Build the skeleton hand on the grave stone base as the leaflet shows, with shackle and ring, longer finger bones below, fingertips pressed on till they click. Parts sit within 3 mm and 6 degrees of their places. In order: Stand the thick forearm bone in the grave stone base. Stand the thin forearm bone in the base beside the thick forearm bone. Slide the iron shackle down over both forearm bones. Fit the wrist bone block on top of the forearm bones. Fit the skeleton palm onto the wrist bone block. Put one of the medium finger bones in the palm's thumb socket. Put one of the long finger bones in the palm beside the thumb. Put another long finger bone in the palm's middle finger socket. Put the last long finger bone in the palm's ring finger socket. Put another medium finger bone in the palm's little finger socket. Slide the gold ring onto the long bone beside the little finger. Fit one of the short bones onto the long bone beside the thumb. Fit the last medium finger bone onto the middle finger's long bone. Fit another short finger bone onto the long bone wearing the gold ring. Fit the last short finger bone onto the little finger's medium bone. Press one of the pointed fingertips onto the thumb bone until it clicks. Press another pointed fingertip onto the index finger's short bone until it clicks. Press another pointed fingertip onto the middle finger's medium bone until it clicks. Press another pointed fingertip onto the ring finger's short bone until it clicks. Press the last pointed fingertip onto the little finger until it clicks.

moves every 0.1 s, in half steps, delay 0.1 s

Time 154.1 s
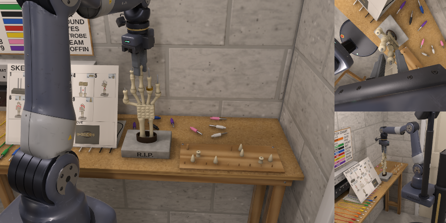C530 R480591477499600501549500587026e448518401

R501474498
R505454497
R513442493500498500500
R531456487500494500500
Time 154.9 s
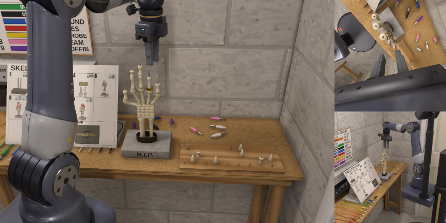C530 R490581474499600501543499590026e450518400

R572568472500478500500
R567574475498476499500
R563580478499476497500
R557582480501474498500
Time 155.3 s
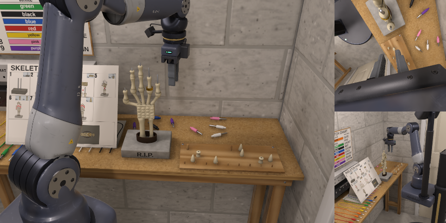C530 R508598468498600500525500597026e457520403

R552584481501474498500
R548590481501474498500
R543592484501474498500
R538592487500476500500
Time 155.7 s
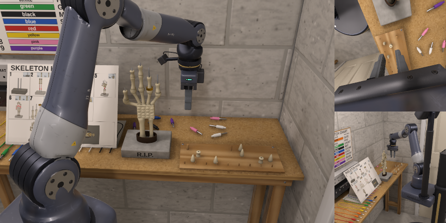C530 R519618464499600500506500600026e466524407

R533594487500478500500
R529598488501478498500
R522596490501480498500
R513590493501484498500
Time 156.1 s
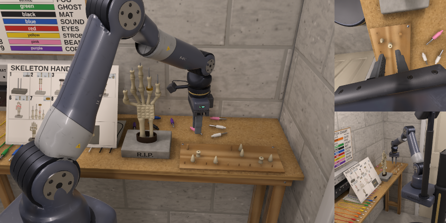C530 R526639462499600500489500599026e475531413

R508578496501488498500
R505556497
R503536499500498500500
R501516498
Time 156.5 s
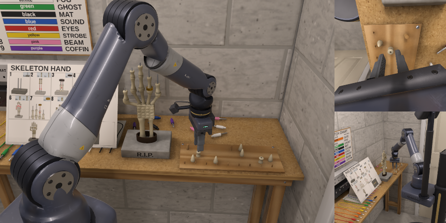C530 R528654461500600500481500598026e482538418

hold
R498498499
R498498499
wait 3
R498498499
hold
hold
